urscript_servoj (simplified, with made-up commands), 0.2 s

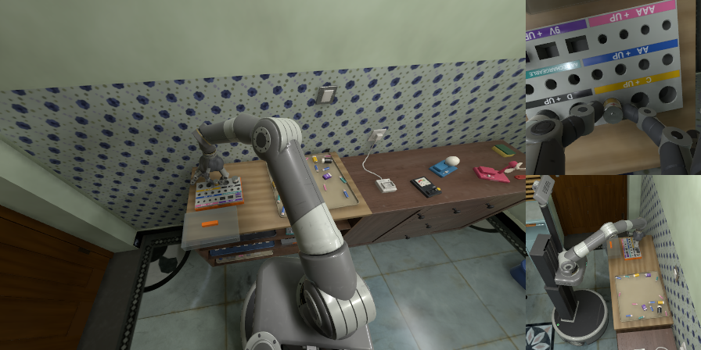R joints -24 56 29 72 -41 71 -57, 547 449 913, -10 4 -99, 0 100 4, 22, tips 0 -24 176, 30 113 166, 0 21 178, -30 113 166. Torso joints 788. Base. Camera 16 162 1651, 62 4 -78, 7 -100 0
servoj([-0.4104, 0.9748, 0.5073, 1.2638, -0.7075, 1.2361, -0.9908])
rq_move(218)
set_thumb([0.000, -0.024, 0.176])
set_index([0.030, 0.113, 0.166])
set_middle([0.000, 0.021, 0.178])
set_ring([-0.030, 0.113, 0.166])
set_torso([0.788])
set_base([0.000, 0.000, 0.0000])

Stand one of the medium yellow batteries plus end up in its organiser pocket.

servoj([-0.4108, 0.9757, 0.5072, 1.2627, -0.7077, 1.2366, -0.9911])
rq_move(242)
set_thumb([0.000, -0.023, 0.176])
set_middle([0.000, 0.019, 0.178])
set_base([0.000, 0.000, -0.0001])
